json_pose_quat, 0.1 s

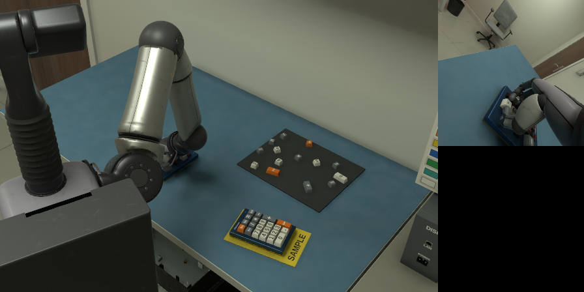R 371 -328 828, 15 5 -99, 93 33 16, 7, tips 15 25 90, 15 52 92, 6 37 58, -8 35 51. Base. Camera -682 65 1787, 68 -38 -62, -48 -88 1
{"arm": {"position": [0.371, -0.328, 0.828], "rotation": [0.047, 0.574, 0.815, 0.063], "gripper": 0.007, "thumb": [0.015, 0.025, 0.090], "index": [0.015, 0.052, 0.092], "middle": [0.006, 0.037, 0.058], "ring": [-0.008, 0.035, 0.051]}, "base": [0.000, 0.000, 0.000]}

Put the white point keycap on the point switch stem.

{"arm": {"gripper": 0.010, "thumb": [0.015, 0.024, 0.091], "index": [0.015, 0.055, 0.092], "middle": [0.006, 0.037, 0.059], "ring": [-0.008, 0.034, 0.053]}}
